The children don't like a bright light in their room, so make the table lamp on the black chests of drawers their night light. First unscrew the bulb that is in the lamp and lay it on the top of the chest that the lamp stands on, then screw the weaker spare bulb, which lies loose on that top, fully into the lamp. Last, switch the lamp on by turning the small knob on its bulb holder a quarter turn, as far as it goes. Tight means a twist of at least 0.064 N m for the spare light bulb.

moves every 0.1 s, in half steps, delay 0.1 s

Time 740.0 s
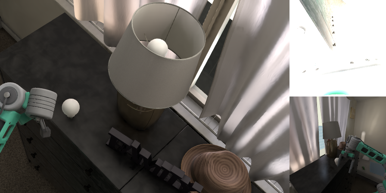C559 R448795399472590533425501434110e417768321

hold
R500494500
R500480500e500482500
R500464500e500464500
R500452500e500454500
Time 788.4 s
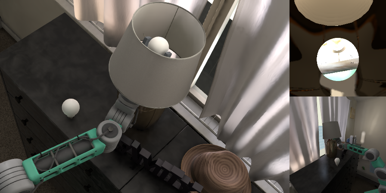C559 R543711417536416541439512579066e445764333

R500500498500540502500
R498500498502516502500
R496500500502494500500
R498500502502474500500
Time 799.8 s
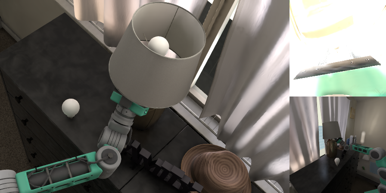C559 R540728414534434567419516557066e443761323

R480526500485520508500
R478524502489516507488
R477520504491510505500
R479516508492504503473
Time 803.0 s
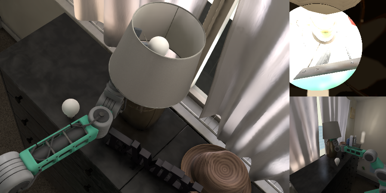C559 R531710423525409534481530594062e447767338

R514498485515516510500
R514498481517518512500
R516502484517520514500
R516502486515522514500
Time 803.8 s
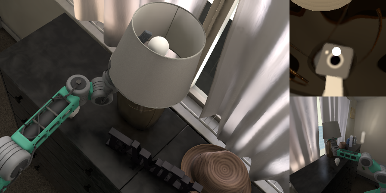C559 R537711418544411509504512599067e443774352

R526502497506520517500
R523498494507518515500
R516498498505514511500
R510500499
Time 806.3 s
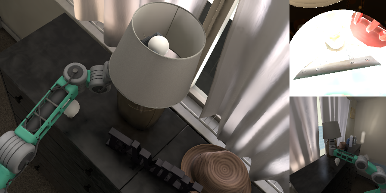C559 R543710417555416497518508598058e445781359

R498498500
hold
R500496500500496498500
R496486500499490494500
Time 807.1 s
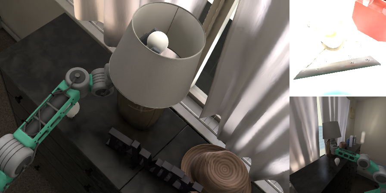C559 R541706419549413507505511599058e445775353

R482500514489480491500
R481502512489480489500
R479504510491480487500
R477502506493480487500
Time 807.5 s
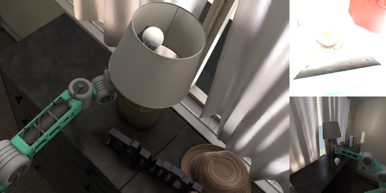C559 R537706421540410519492518598058e443770346

R475502505492480485500
R475506505490482485500
R479508506487484487500
R482508514485484488500
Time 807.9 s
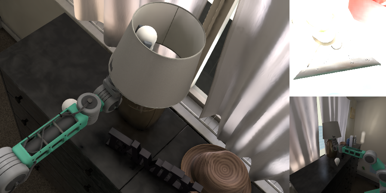C559 R533708423528409530481525595058e445767339

R488510517485484494500
R496514518484482500500
R497518514485480505500
R499522508487480509500
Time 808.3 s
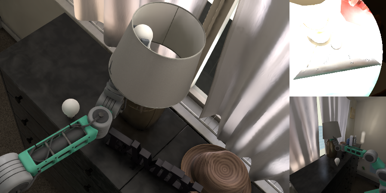C559 R531710425524412540471533590058e447768337

R500526504487484513500
R498526500486486515500
R496526496486486515500
R494528495488486517500
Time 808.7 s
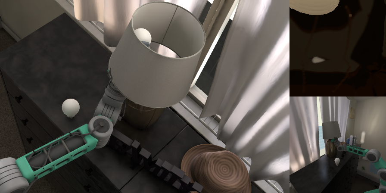C559 R531716426527419553456538581058e445765331

R494528497490484519500
R496528498492486519500
R496530498492486519500
R492530495490488519500
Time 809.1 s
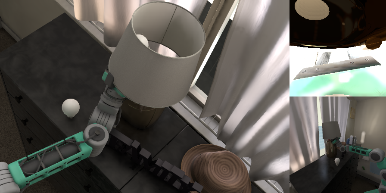C559 R530723425531427561442536573058e440762327

R491530493488490517500
R491530489488492515500
R492532485489494513500
R490530481489496513500
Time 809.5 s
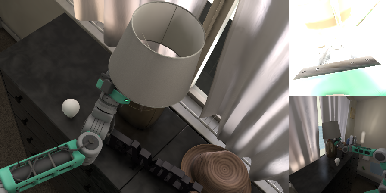C559 R528729423535436568434535566058e434759322

R488530477487498513500
R485532472483500512500
R481540474480502514500
R474546477480502518500
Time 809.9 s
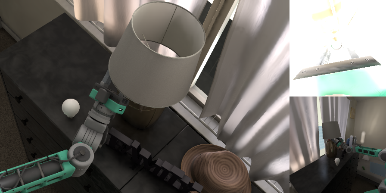C559 R525735418540446574431536563058e428757318

R467550489480504520500
R460550498480504522500
R451552507477506524500
R446552514477506526500
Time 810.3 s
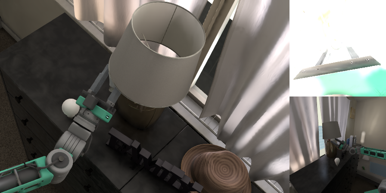C559 R516748416550467580427534559058e410754309

R444550520479508526500
R441546524481510526500
R443546530484508522500
R449556547484500518500
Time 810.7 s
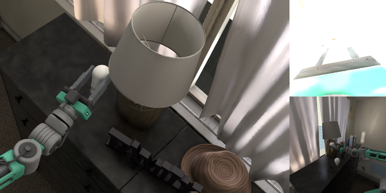C559 R504758421558488580424528559058e401755299

R459564564482494516500
R462568572482490516500
R458562576482488514500
R458558576481488512500
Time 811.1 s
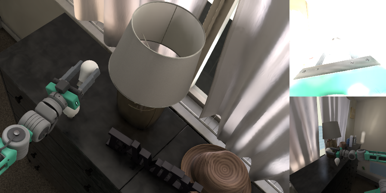C559 R495772436554504584418526551058e406754302

R459552580481488512500
R457542582480486514500
R455536582480486514500
R455532582481488512500
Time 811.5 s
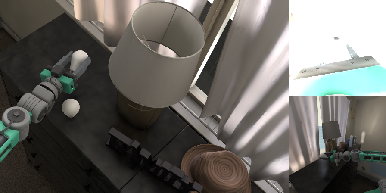C559 R486781453545522587411525539058e413754312

R460536574481490510500
R465542563483490510500
R474550541489492507500
R488554521496496504500
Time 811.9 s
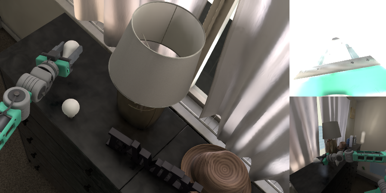C559 R479790467537535586408523531058e417755323

R498552504
R502546496
R503540492502500498500
R505532492502502498500
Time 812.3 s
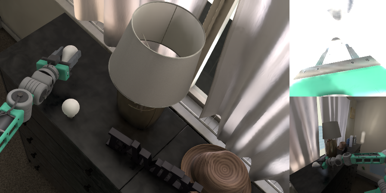C559 R478801467537535586407522530058e418756324

R505528492
R503524494
R500516496
R500506500
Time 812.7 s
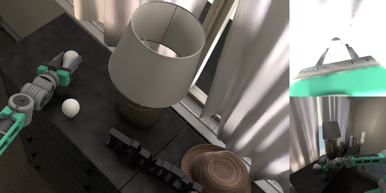C559 R479806465537535586408523531058e418756325

hold
R500500502
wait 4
R500502500
hold
R500504500
hold
R500500500
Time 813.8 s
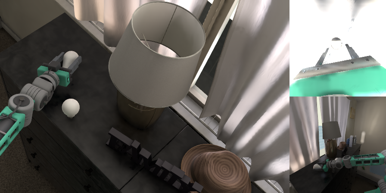C559 R479806466538534586408523531058e418756325

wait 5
R500500500500500500512
hold
R500498500
hold
hold
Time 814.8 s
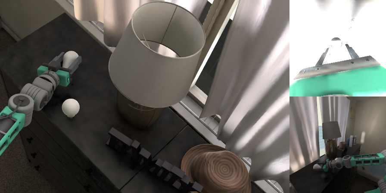C559 R479806466538534586408523531062e418756325

hold
hold
hold
R500482502
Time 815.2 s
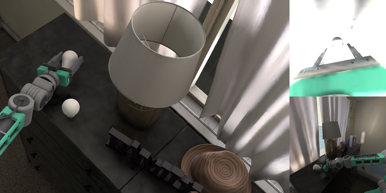C559 R479806466538534586408523531070e418756325

R498464500502500500508
R495448485500500500500
R494444465496502502513
R492446443489504505500
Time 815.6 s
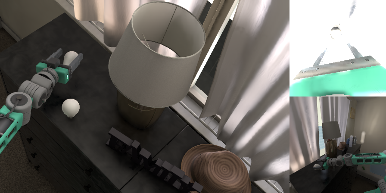C559 R478798464538535586408523531076e417755323

R492454427485506510504
R495464417481508512500
R497470411478510514500
R498478407474510515500
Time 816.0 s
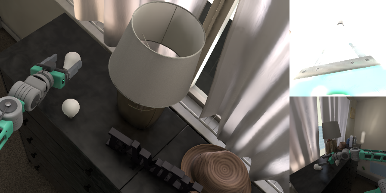C559 R477788446539548579408519534085e411753308

R500484407474512517500
R504486406474512517500
R504490406472514519500
R504492408472514519500
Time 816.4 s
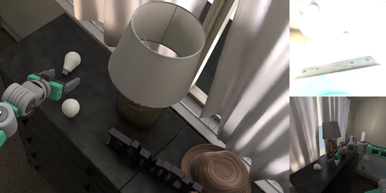C559 R477784426538566565409515539085e407753301

R505496412474512519500
R506500420476512518500
R507504432478510516500
R505506452483508512500
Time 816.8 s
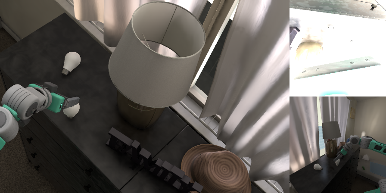C559 R478784409534580550411510544085e405753300

R504504466487506509500
R502504480
hold
hold
